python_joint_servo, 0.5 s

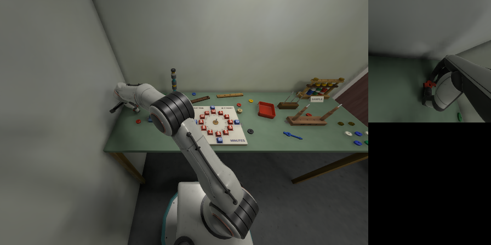R joints -44 43 71 -42 35 11, 678 511 781, 22 -21 -95, 75 66 3, 12, tips 24 42 155, 25 89 156, 9 62 105, -14 57 94, -31 56 85. Torso joints 348. Base. Head 0 50. Camera 18 158 1409, 64 0 -77, 0 -100 0
arm.servo_j([-0.771, 0.756, 1.243, -0.727, 0.611, 0.199])
arm.gripper.move(0.012)
arm.move_thumb(0.024, 0.042, 0.155)
arm.move_index(0.025, 0.089, 0.156)
arm.move_middle(0.009, 0.062, 0.105)
arm.move_ring(-0.014, 0.057, 0.094)
arm.move_little(-0.031, 0.056, 0.085)
torso.move(0.348)
base.move(0.000, 0.000, 0.000)
head.move(-0.001, 0.873)

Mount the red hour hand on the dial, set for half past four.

arm.servo_j([-0.771, 0.757, 1.243, -0.728, 0.612, 0.199])
arm.gripper.move(0.000)
arm.move_thumb(0.025, 0.045, 0.153)
arm.move_index(0.026, 0.084, 0.155)
arm.move_middle(0.009, 0.061, 0.100)
arm.move_ring(-0.014, 0.057, 0.090)
arm.move_little(-0.030, 0.056, 0.081)
head.move(0.002, 0.874)
